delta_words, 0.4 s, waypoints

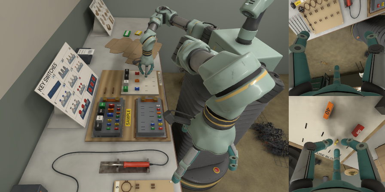R 36 699 934, 0 100 0, -3 0 100, 26, tips 0 -21 146, 18 11 147, -18 11 147. L 148 400 203, 0 100 0, -21 0 98, 142, tips 0 82 147, 71 -41 147, -71 -41 147. Base. Camera 754, 3 70 72, 100 -4 0

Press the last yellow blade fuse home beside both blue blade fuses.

R right 1 down 13 near 1 close 15t500507500i492495500m507496500 L right 0 B500500500
